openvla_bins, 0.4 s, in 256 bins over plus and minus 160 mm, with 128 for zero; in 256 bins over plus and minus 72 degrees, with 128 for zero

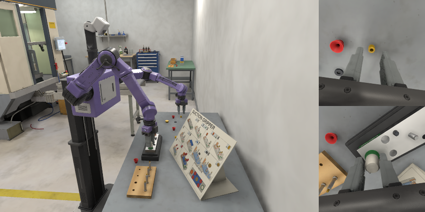R -52 216 1178, 2 94 34, 48 -31 82, 31. L 186 55 1741, 2 94 34, 99 -7 15, 34. Base. Camera 689, -2 -94 -34

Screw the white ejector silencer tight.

128 128 128 126 53 101 83 128 128 128 128 128 128 92 128 128 128
